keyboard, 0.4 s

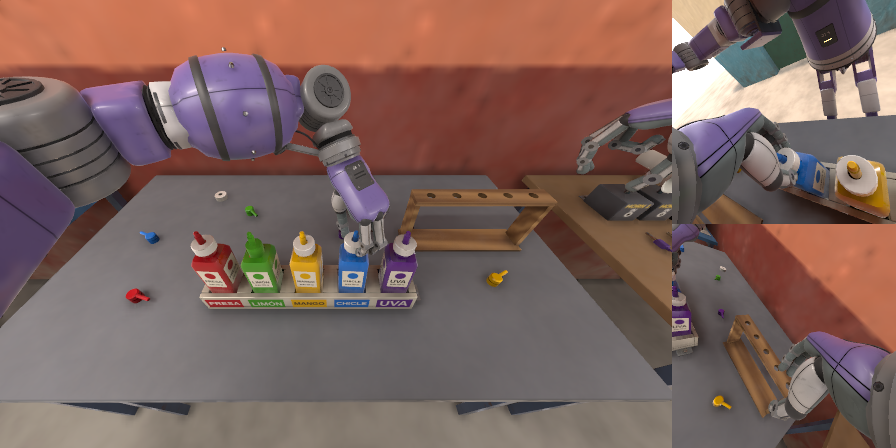R 442 198 312, 1 100 0, -49 0 87, 46, tips 15 16 124, 24 77 125, 6 77 125, -10 40 66. L 32 298 258, 1 100 1, -62 0 79, 30, tips 16 -24 124, 23 -69 125, 6 -70 125, -11 -43 56. Base. Head 0 45. Camera 486, 0 71 71, 100 0 0

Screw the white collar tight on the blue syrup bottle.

R> x1 L> f1 e42 x15 thumb 0 10 3 index 1 -4 1 middle 0 -5 2
